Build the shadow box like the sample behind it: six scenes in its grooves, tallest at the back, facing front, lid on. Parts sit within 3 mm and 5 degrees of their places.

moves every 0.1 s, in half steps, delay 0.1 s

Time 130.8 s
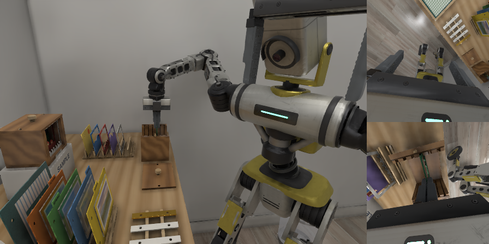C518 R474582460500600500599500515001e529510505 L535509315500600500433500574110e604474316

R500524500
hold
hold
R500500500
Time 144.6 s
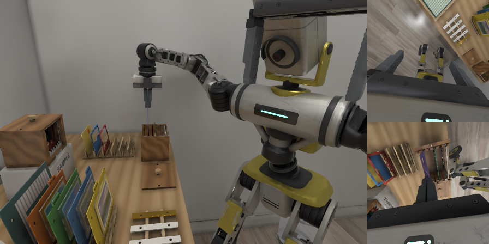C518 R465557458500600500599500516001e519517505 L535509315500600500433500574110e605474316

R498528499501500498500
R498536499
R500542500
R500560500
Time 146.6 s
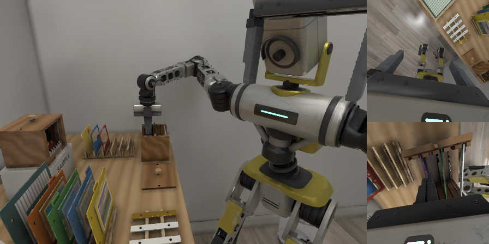C518 R465586458500600500599500516011e518518505 L535509315500600500433500574110e605474316

hold
R500492500
R500470500
R490452500
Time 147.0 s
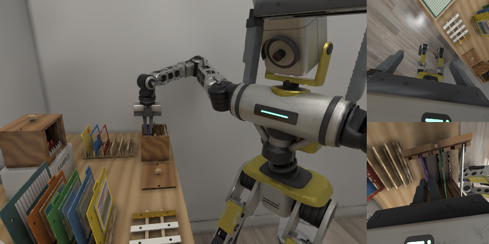C518 R465584458501600500599499516010e518518505 L535509315500600500433500574110e605474316

R469444501
R440452503
R415472503
R399492501
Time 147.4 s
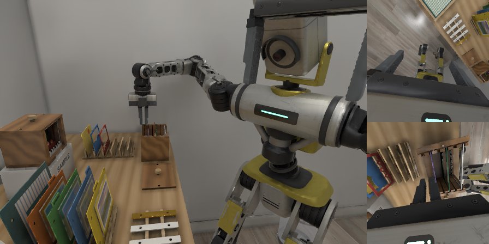C518 R456573459501600500599499516010e510519503 L535509315500600500433500574110e605474316

R393504502
R395510503
R398514503500500503500
R408516503
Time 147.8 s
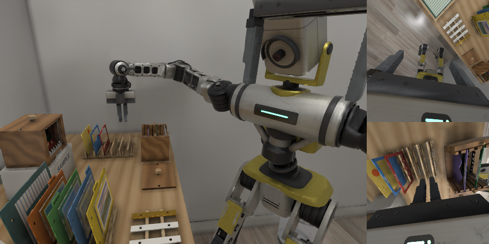C518 R436574459501600500599499516010e496526497 L535509315500600500433500574110e605474316

R430512503
R454508501
R477502500
hold
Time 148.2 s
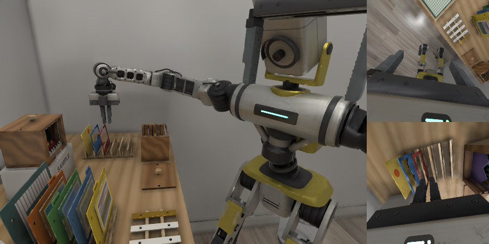C518 R420577459501600500599499516010e484536488 L535509315500600500433500574110e605474316

hold
hold
R500500500500500500538
hold
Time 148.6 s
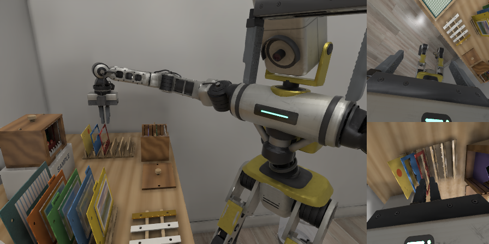C518 R420576459500600500599500516010e484535488 L535509315500600500433500574110e605474316

hold
hold
R500508500
R500524500
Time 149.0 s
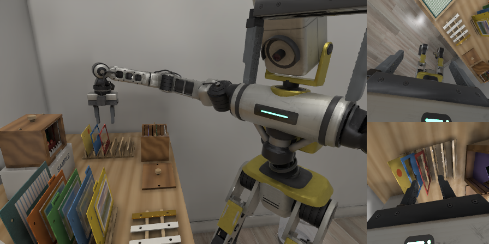C518 R419577459500600500599500516048e484535488 L535509315500600500433500574110e605474316

R500538500
R499542502
R500534500
R500518500
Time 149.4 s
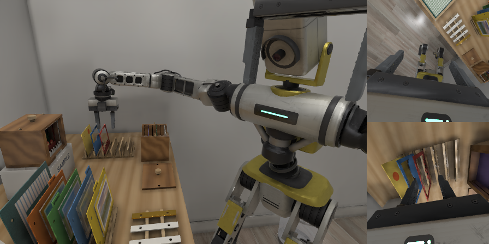C518 R419584460500600500599500516048e485535489 L535509315500600500433500574110e605474316

R500504500502498501500
hold
R500498500500500500500
R500500500500500500460
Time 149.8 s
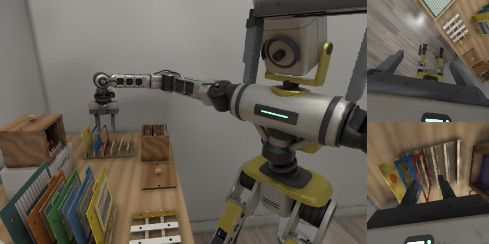C518 R419586459500600501599500517048e485535489 L535509315500600500433500574110e605474316

R500500500500500500460
R500500500500500500463
hold
hold
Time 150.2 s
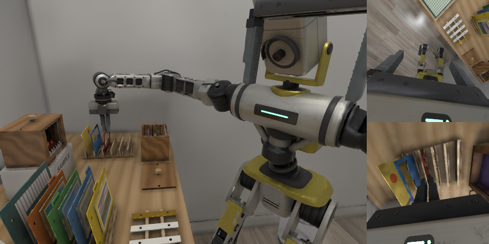C518 R419586459500600500599500516001e485535489 L535509315500600500433500574110e605474316

hold
R500492500
R500472500
R504450501
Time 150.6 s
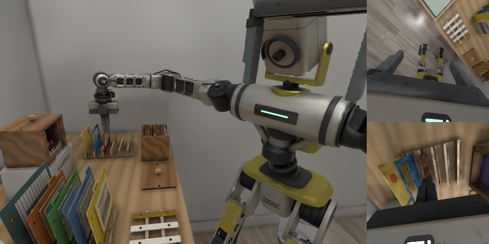C518 R419584459500600500599500516001e485535489 L535509315500600500433500574110e605474316

R520432500
R537424501
R559428502
R577440501e548468536
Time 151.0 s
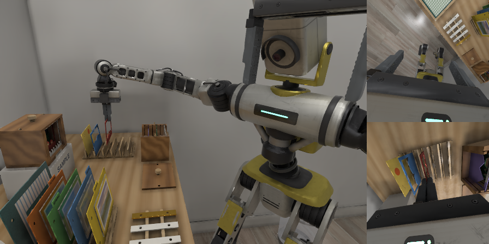C518 R425569459499600500599501516001e489531492 L535509315500600500433500574110e605474316

R589454502
R593464503498502499500e571454539
R596472502e582442534
R600480500e588440526
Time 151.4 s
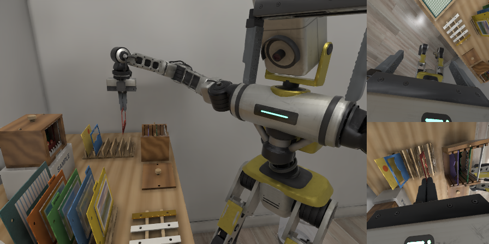C518 R445560460499600500599501516001e505521501 L535509315500600500433500574110e604474316

R602486502
R599492502
R594498501
R584500501500502497500
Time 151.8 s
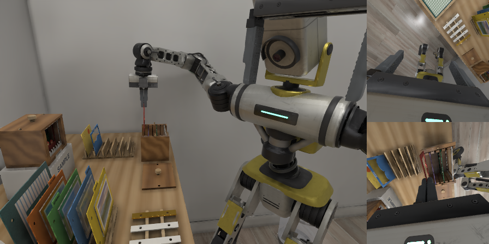C518 R464557460499600500599501516001e519515505 L535509315500600500433500574110e604474316

R566502499
R543504500
R518502499
hold
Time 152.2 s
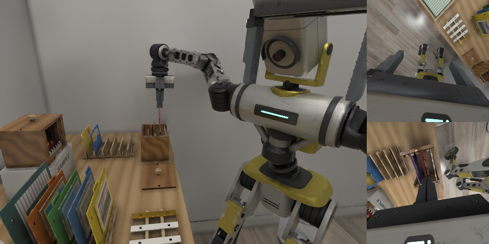C518 R478557460500600500599500515001e532515507 L535509315500600500433500574110e604474316

R500500500
hold
R500506500
R500518500500498500500
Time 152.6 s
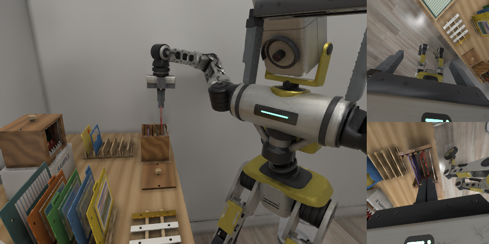C518 R479557460500600500599500515001e532515507 L535509315500600500433500574110e604474316

R500530500
R500536500
R500548500
R500566500
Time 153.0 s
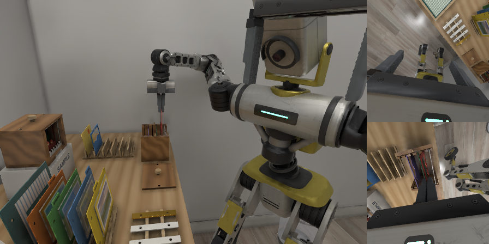C518 R479564460500600500599500516001e533516507 L535509315500600500433500574110e604474316

R500578500
R500580500
R500570500
R500548500
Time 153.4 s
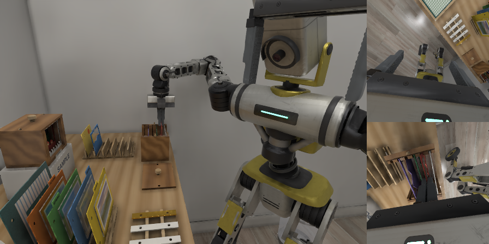C518 R479581460500600500599500516001e532517507 L535509315500600500433500574110e605474316

R500528500
hold
hold
R500502500
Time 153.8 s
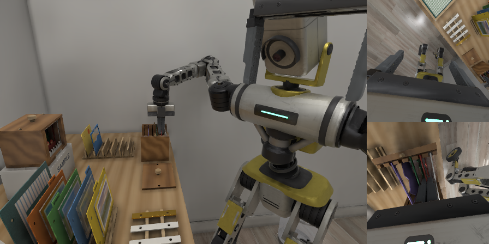C518 R479586460500600500599500516001e531517507 L535509315500600500433500574110e605474316

hold
R500500500
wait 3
R500500500500500500510
R500500500500500500509
hold
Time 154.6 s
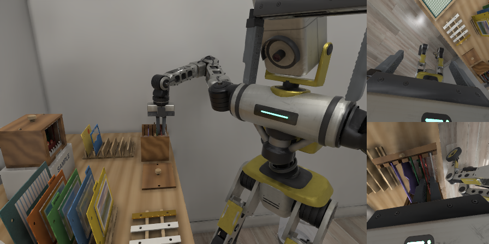C518 R479586460500600500599500516010e531517507 L535509315500600500433500574110e604474316

hold
R500496500
R500476500
R494456501
R473448499
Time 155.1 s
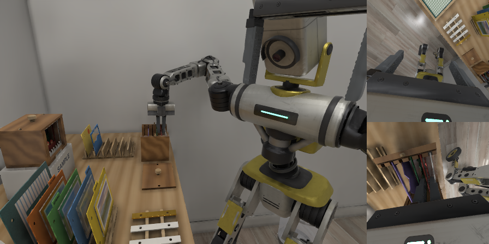C518 R479582460500600500599500516010e532517507 L535509315500600500433500574110e604474316

R448450499
R422464496
R405478496
R397492497
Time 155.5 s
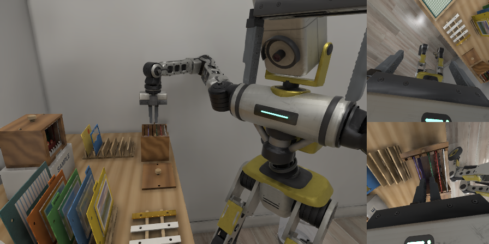C518 R468574460500600500599500516010e523517506 L535509315500600500433500574110e604474316

R395500496
R395504496
R392506496
R392510496
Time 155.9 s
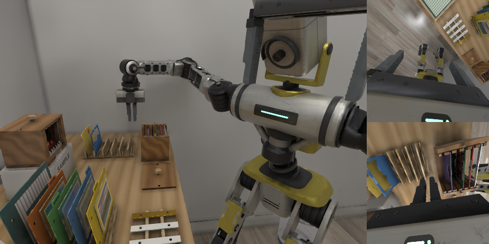C518 R445573459501600500599499516010e504522501 L535509315500600500433500574110e605474316

R395512496
R400512497
R407512497
R426510499
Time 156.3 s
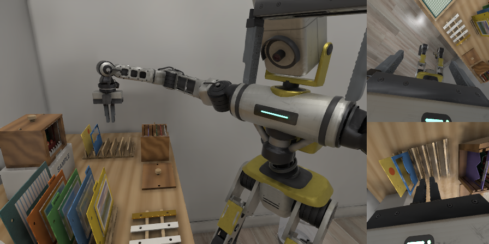C518 R420575458501600499599499515010e482538486 L535509315500600500433500574110e605474316

R448508499
R474502501
hold
R499498502
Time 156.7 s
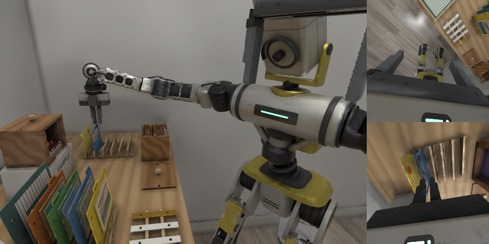C518 R411577458501600500599499515010e477542479 L535509315500600500433500574110e604474316

hold
R500500500500498500538
R500500500
R500500500500500500500
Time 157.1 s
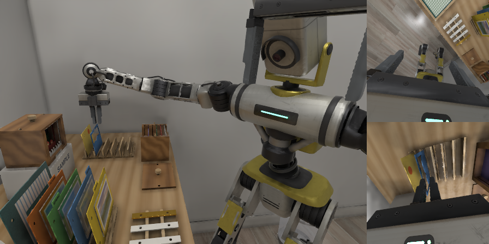C518 R411577458500600500599500516033e477542479 L535509315500600500433500574110e604474316

hold
R500504500
R500520500
R498536499
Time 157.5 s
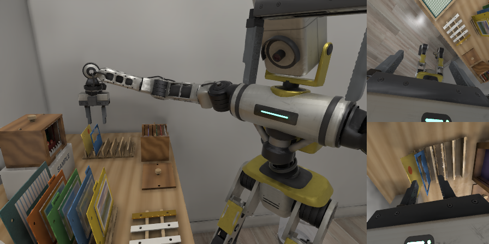C518 R411577458500600500599500516048e477542480 L535509315500600500433500574110e604474316

R497542500
R497536500
R500520500
hold
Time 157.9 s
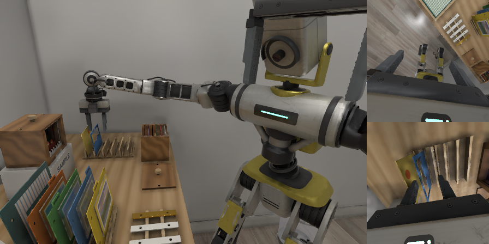C518 R411585458500600500599500516048e478543481 L535509315500600500433500574110e604474316

hold
hold
R500500500502500501460
R500500500502500501460
R499500502500500500460
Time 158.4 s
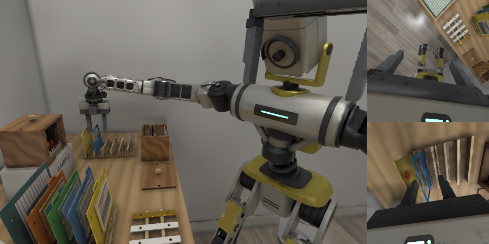C518 R411586458500600501599500516031e478543481 L535509315500600500433500574110e604474316

R499500502498500499484
hold
hold
R501496498
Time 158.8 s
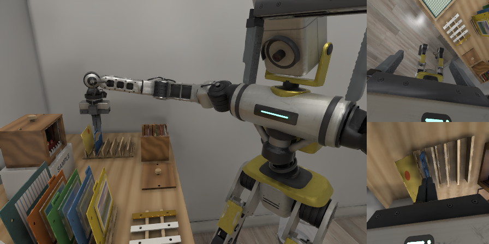C518 R411586458500600500599500516001e478543481 L535509315500600500433500574110e604474316

R501478498
R503454500
R516436499
R534430501
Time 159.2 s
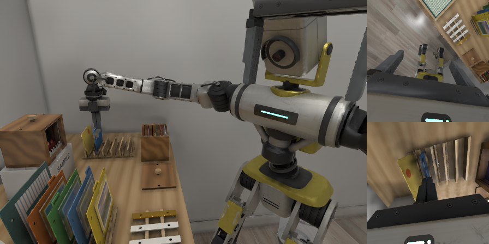C518 R412579458500600500599500516001e478541481 L535509315500600500433500574110e604474316

R558434503
R576444502
R589456502500500500500e560452560
R594464501e566454555
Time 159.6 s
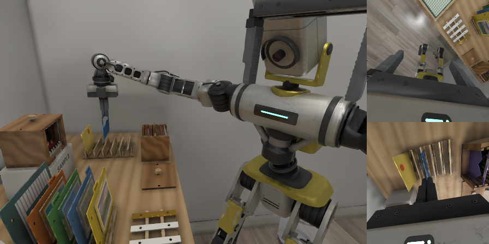C518 R425565458500600500599500516001e487533491 L535509315500600500433500574110e604474316

R596472502e573454550
R596476502e580442543
R597478501e586436535
R598482499498502499500e588446529
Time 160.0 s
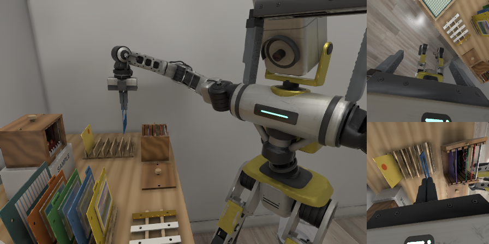C518 R446559459499600501599501516001e505521501 L535509315500600500433500574110e604474316

R596488500e583468526
R587494501e573484520
R567500501e555496514
R544504501
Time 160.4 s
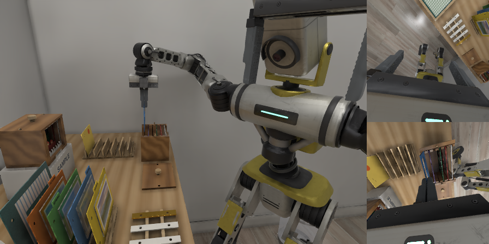C518 R466557459499600500599501515001e521516505 L535509315500600500433500574110e604474316

R523502500
hold
hold
R498504499
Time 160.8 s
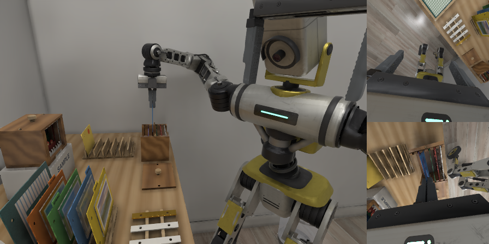C518 R470557459499600500599501515001e523516506 L535509315500600500433500574110e604474316

R498516499501500498500
R497528500
R499534502
R500540500
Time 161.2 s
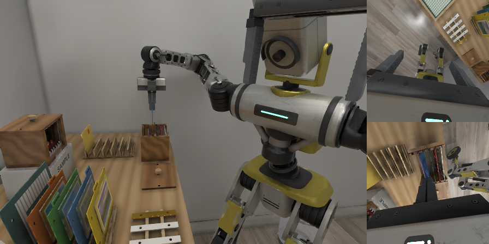C518 R469561459500600501599500515001e523517506 L535509315500600500433500574110e604474316

R500560500
R500578500
R500582500
R500574500
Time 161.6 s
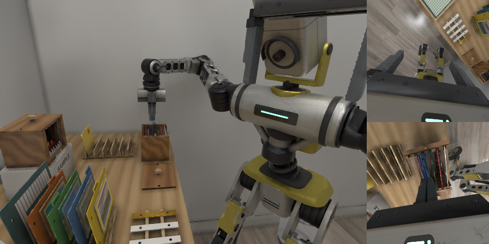C518 R469573459500600501599500515001e524517506 L535509315500600500433500574110e604474316

R500556500
R500534500
R500516500
hold
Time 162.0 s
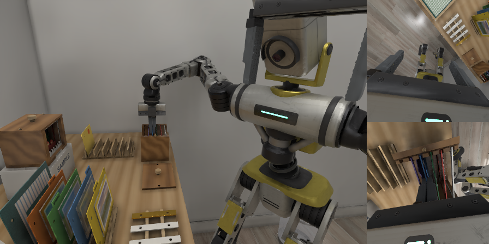C518 R469586459500600500599500515001e522518506 L535509315500600500433500574110e604474316

hold
hold
R500500500
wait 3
R500500500500500500510
R500500500500500500509
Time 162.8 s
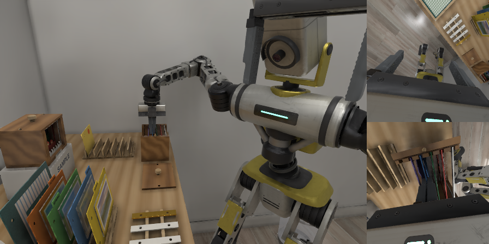C518 R469586459500600500599500515001e522518506 L535509315500600500433500574110e604474316

hold
hold
R500492500
R500474500
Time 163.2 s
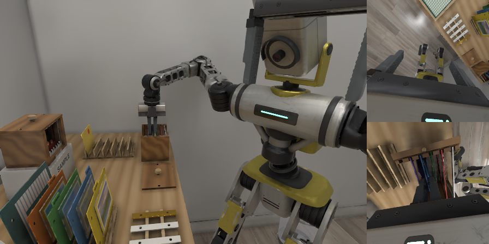C518 R469586459500600500599500515010e522518506 L535509315500600500433500574110e604474316

R492456501
R471446498
R445450496
R420466497
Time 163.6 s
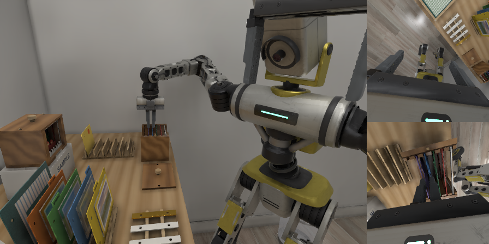C518 R467577459500600500599500515010e521517506 L535509315500600500433500574110e604474316

R402482496
R397494497
R395500496
R394504498502498501500
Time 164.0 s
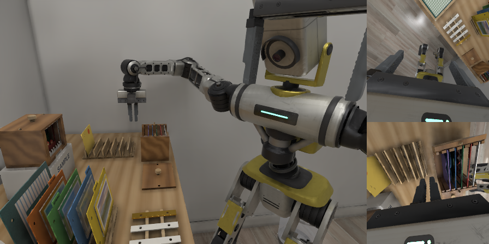C518 R447572458501600500599499515010e505521501 L535509315500600500433500574110e604474316

R394508498
R394510498
R395512496
R400514497
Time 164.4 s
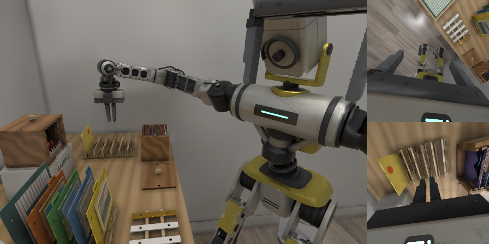C518 R424573458501600500599499516010e486534490 L535509315500600500433500574110e605474316

R410512497e436536412
R432508497
R456502499
R477502500
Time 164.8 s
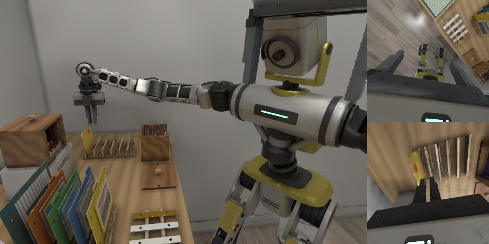C518 R405577457502600500599499516010e471543470 L535509315500600500433500574110e605474316

R492500501
hold
hold
hold
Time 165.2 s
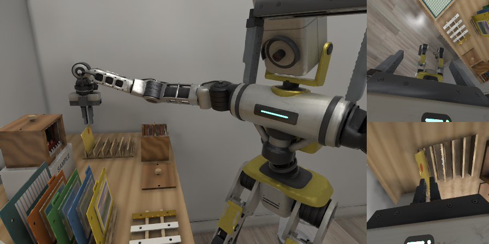C518 R403577457500600501599499516010e470543469 L535509315500600500433500574110e605474316

R500500500500500500538
hold
hold
hold
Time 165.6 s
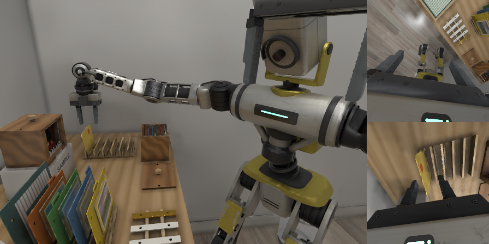C518 R403577457500600501599499516048e470543469 L535509315500600500433500574110e605474316

hold
R500514500
R497532500
R497540500499500502500
R499540502
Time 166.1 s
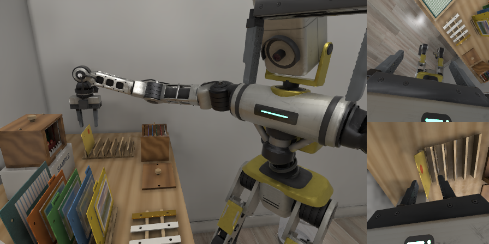C518 R402582457500600500599500516048e471544470 L535509315500600500433500574110e605474316

R500524500
R500508500
hold
R500500500
R500500500498500499460
